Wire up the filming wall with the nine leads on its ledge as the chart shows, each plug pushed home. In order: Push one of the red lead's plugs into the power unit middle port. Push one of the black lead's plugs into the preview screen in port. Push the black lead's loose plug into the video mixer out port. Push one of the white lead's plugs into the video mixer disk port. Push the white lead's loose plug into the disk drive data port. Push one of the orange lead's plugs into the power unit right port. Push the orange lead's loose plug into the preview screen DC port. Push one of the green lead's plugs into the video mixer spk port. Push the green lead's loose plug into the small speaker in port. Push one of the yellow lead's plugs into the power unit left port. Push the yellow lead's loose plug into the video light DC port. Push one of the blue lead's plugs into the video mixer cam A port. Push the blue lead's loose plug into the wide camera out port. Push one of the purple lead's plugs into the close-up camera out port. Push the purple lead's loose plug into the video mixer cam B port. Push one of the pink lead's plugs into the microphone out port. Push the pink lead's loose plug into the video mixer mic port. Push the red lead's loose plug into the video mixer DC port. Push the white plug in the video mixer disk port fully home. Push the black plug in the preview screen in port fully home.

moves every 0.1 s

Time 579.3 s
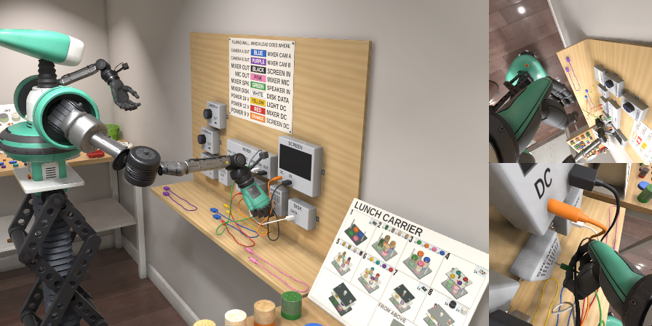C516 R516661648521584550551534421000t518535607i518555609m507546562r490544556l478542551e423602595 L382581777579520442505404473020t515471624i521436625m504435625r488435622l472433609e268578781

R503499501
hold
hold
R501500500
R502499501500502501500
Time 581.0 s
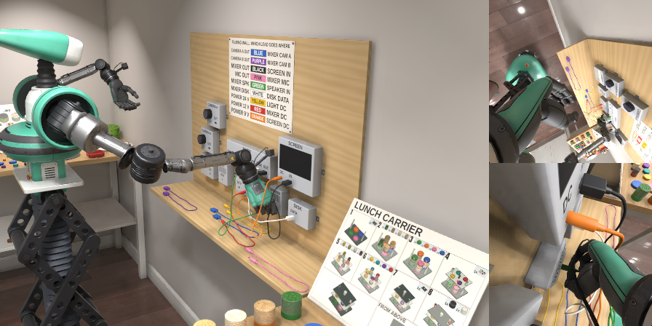C516 R520660650523585547544534417000t515536607i518555609m507546562r490544556l478542551e426602604 L381581776579520442505404473020t515471624i521436625m504435625r488435622l472433609e268578781

R508499506
R508499506
hold
hold
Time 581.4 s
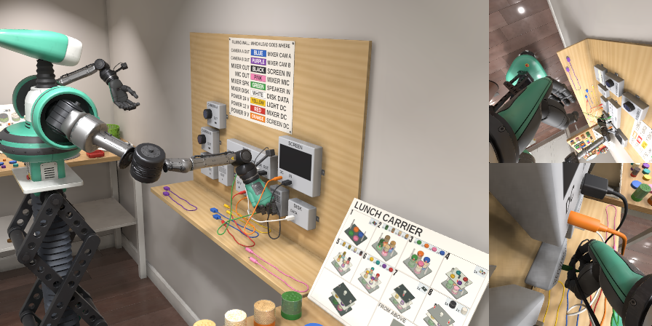C516 R520660651523585547544534417000t515536607i518556609m507546562r490544556l478542551e426602605 L381581776579520442505404473020t515471624i521436625m504435625r488435622l472433609e268578781

hold
hold
R505499504501496498500
R502499503502493497500
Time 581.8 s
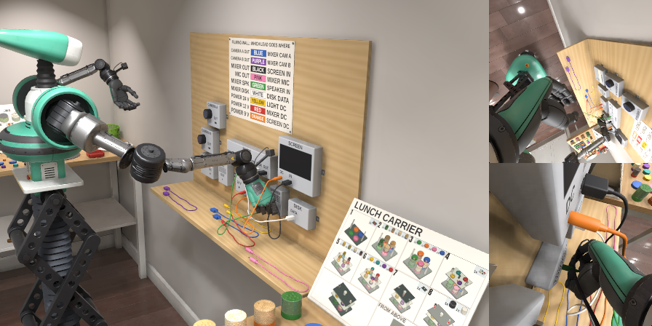C516 R520660651523585547546534418000t515536607i518556609m507546562r490544556l478542551e426602603 L381581776579520442505404473020t515471624i521436625m504435625r488435622l472433609e268578781

R499499502502491497500
R497499501502491498500
hold
R498498502
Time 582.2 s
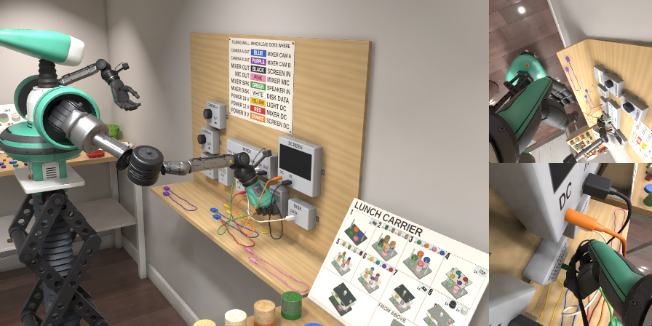C516 R519660650520583551554534423000t517536607i518556609m507546562r490544556l478542551e424602599 L382581776579520442505404473020t515471624i521436625m504435625r488435622l472433609e268578781

hold
R498498502500499499500
hold
hold
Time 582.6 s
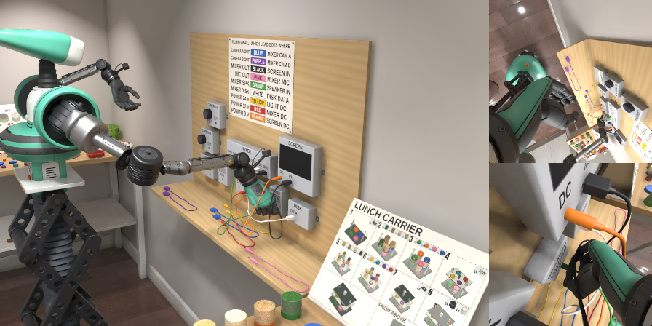C516 R519660651520583552555534424000t518536607i518556610m507546562r490544556l478542551e424602598 L382582777579520442505404473020t515471624i521436625m504435625r488435622l472433609e268578781

R499499500500500500500
hold
hold
hold
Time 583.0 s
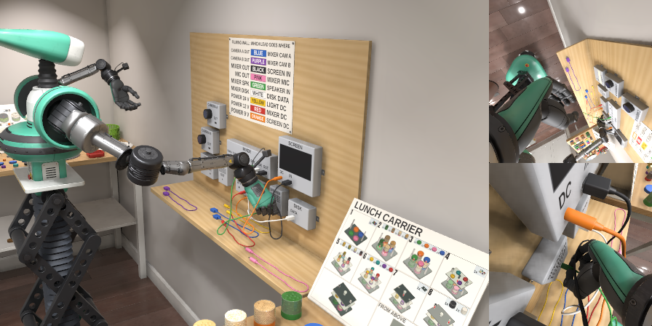C516 R519660650520583551555534423000t518536607i518556610m507546562r490544556l478542551e424602598 L382582777579520442505404473020t515471624i521436625m504435625r488435622l472433609e268578781

Ri506475480
Rt503520487i505480485m500499502r500499501l501500501
R498498501t501508495i502494493m500498507r501496504l501498503
Rt500496499i500506497m499498511r500498508l501498507
Rt499493501i499508498r500499505l500499504
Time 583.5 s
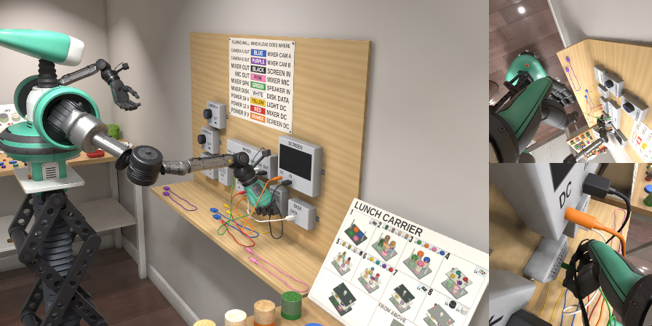C516 R519660651520583552555534424001t519535606i519559607m506543571r490540562l478539556e424602598 L382582777579520442505404473020t515471624i521436625m504435625r488435622l472433609e268578781

Rt499491502i499508500m500500505r500500503l500500502
Rt499495500r500500502l500500502
Rt500499499i500501500
Rt500501499r500500502
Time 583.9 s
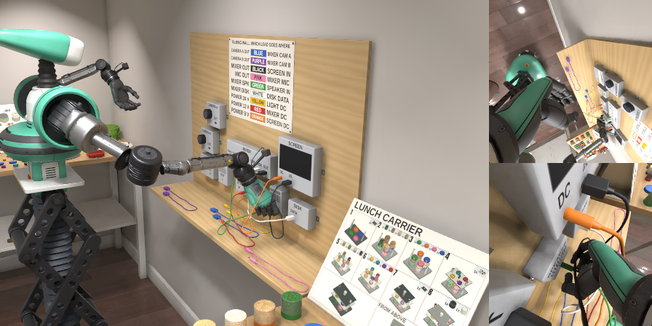C516 R519659651520583552555534424011t518529607i518566608m506543574r490541564l478539558e424602598 L382581777579520442505404473020t515471624i521436625m504435625r488435622l472433609e268578781

Rt500502499r500500502l501500502
Rt500504499i500496499m500500499r500499500l501500500
Rt501506498i501494498m500500497r500500497l501500497
Rl501500497
R495495498i500498499m500500497r500500497l501500497
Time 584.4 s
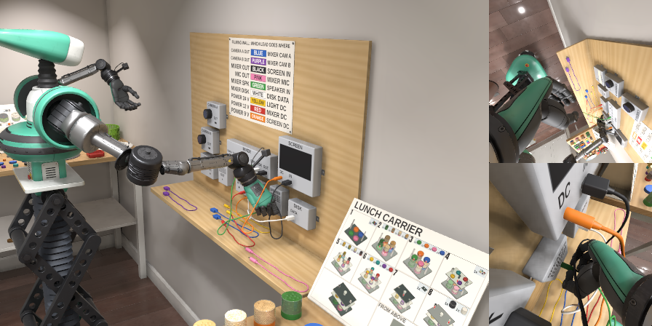C516 R519659651520583552555534424003t518534605i518561606m507543572r490540563l479539557e424602598 L382581777579520442505404473020t515471624i521436625m504435625r488435622l472433609e268578781

R489489495t500500501i500500501m500500497r500500497l500500498
R481487492t499499501m500500497l500500498
R473489491501499500500r500501498l500501499
R467491490r500501500l500501500
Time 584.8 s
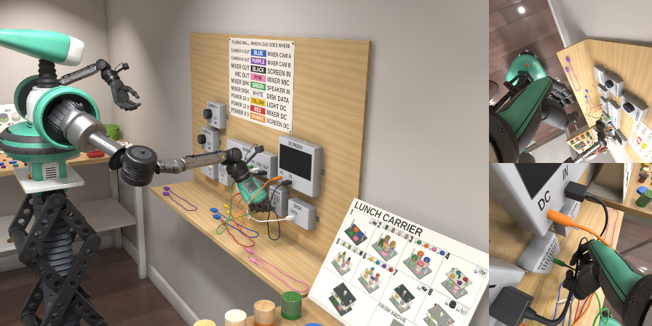C516 R513655648521583552555534424002t518535605i519560607m507543568r490540560l479540554e420600589 L382582777579520442505404473020t515471624i521436625m504435625r488435622l472433609e268578781

R465493490t500495501i499504501m500500506r500500504l500499503
R464493489l500499503
R462494488
R459494485r500500502l500500502
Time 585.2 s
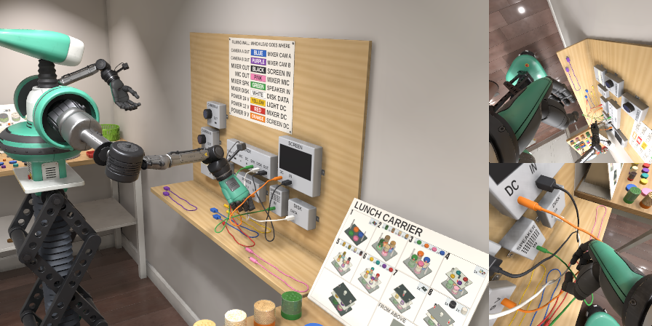C516 R496652643521583552555534424009t518530606i518564608m507543574r490540564l478539557e414592575 L382582777579520442505404473020t515471624i521436625m504435625r488435622l472433609e268578781

R456495483r500500502
R454495482500499501500r500500502l500500502
R453495485499498501500
R460496501499493499500
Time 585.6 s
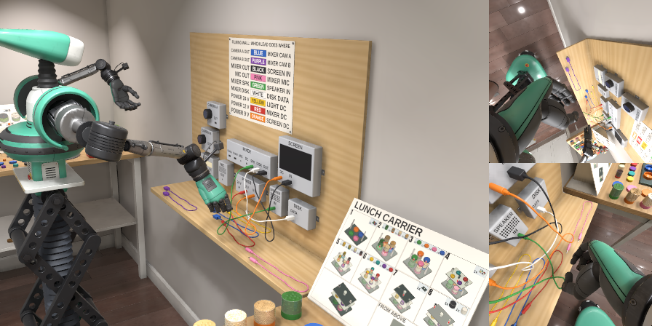C516 R478650635520583552556533424009t518530606i518564608m507543574r490540566l478539559e406574565 L382581776579520442505404473020t515471624i521436625m504435625r488435622l472433609e268578781

R471498522498487498500
R484500537497483497500
R494500544497482497500
R498501547498481496500
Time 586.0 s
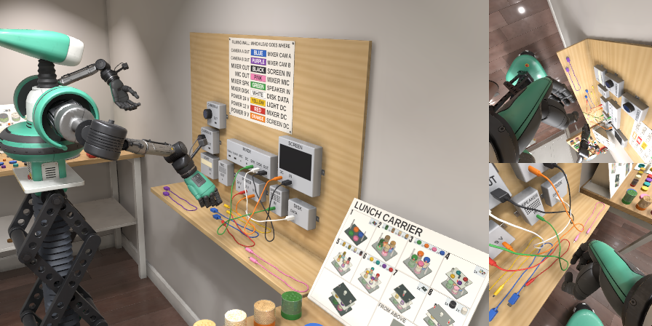C516 R469649645514584552570529435009t518530606i518564608m507543574r490540566l478539559e407577566 L382581777579520442505404473020t515471624i521436625m504435625r488435622l472433609e268578781

R499500547498481496500
R498500546498482495500e513533519
R498500546498482495500e513529521
R498501546499482495500e512527523
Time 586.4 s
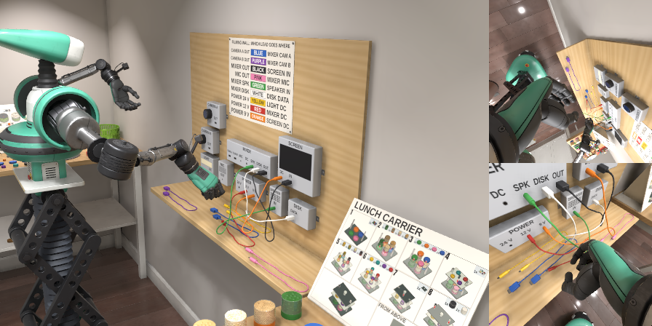C516 R467649668504585552589521459009t518530606i518564608m507543574r490540566l478539559e412592574 L382581777579520442505404473020t515471624i521436625m504435625r488435622l472433609e268578781

R498503545499482495500e511525523
R498506542500482495500
R497510539500482495500
R497518532500482495500
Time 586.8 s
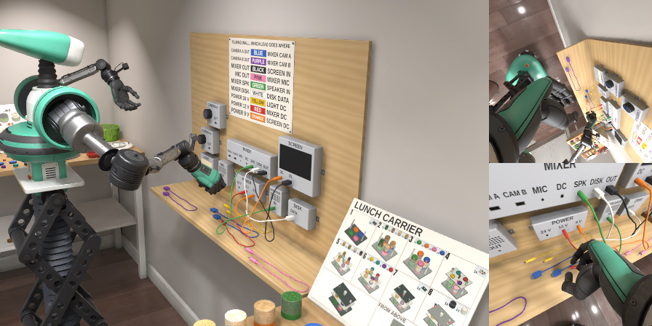C516 R466652686495586551598515484009t518530606i518564608m507543574r490540566l478539559e416602584 L382582777579520442505404473020t515471624i521436625m504435625r488435622l472433609e268578781

R496527525501482495500
R502531519501482495500
R511529517502483495500
R519525515502484496500
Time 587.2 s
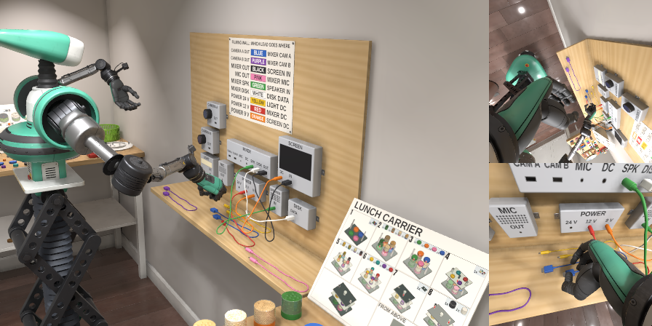C516 R466664696488586550599508511009t518530606i518564608m507543574r490540566l478539559e417608590 L382581777579520442505404473020t515471624i521436625m504435625r488435622l472433609e268578781

R522523513502484496500
R521522511502486496500
R518523508502488497500
R514523505501490497500
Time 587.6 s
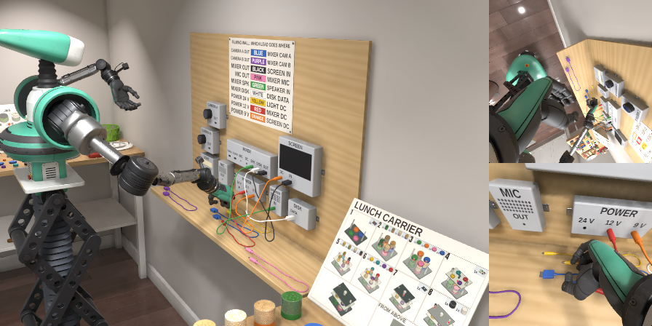C516 R474674701481585549595503532009t518530606i518564608m507543574r490540566l478539559e420610598 L382582777579520442505404473020t515471624i521436625m504435625r488435622l472433609e268578781

R512521504501491497500
R508514502501495498500e505498511
hold
hold
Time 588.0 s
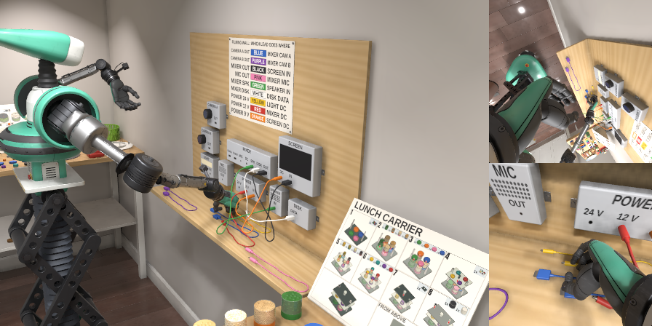C516 R477680703479585548592500540009t518530606i518564608m507543574r490540566l478539559e421610603 L382581777579520442505404473020t515471624i521436625m504435625r488435622l472433609e268578781

R500500499
R501500500
R505504501
R510508503
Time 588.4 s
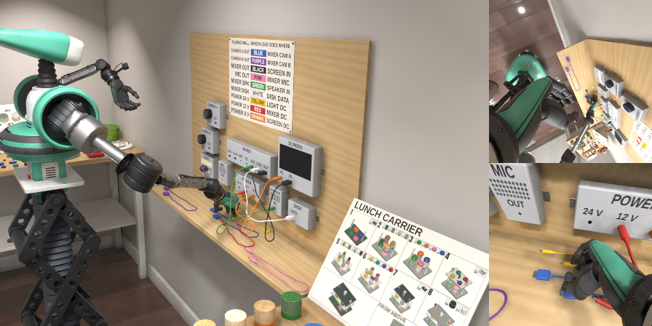C516 R477680703479585548592500540009t518530606i518564608m507543574r490540566l478539559e422610603 L382581777579520442505404473020t515471624i521436625m504435625r488435622l472433609e268578781

R511511504
R510511504
R508509503
R505510501i500501501
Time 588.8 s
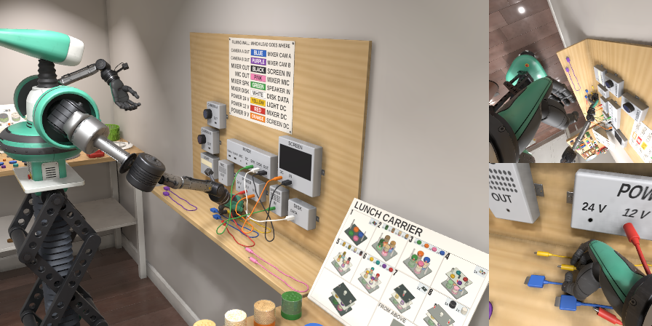C516 R482684705479585548592500540009t518530606i518564607m507543574r490540566l478539559e422611609 L382581777579520442505404473020t515471624i521436625m504435625r488435622l472433609e268578781

R503506501
Rl501500500
Rt499500500
R500502500500500501500
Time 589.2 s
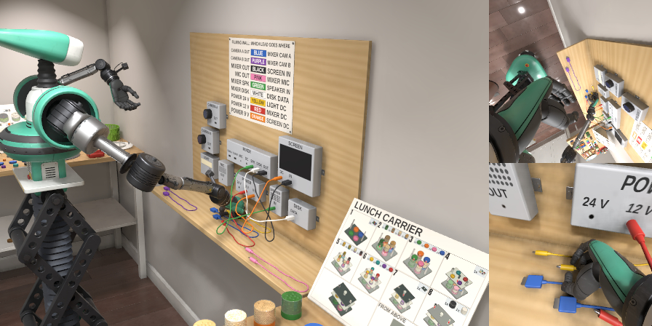C516 R483686705480585548592499540009t518529606i518564608m507543574r490540566l479539559e422612611 L382581777579520442505404473020t515471624i521436625m504435625r488435622l472433609e267578781

Ri499501500
hold
Rl500500501
hold
